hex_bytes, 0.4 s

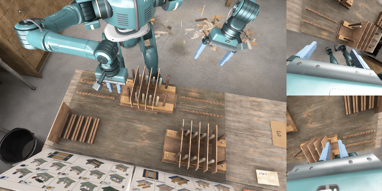R -117 652 350, 0 100 -10, -98 2 19, 26. L 274 600 465, -28 94 -19, -96 -27 8, 110. Base. Camera 874, 0 90 44, 100 0 0

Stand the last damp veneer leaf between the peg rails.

A4AC178947F88CB7F9C4980080080080080080000F800800800
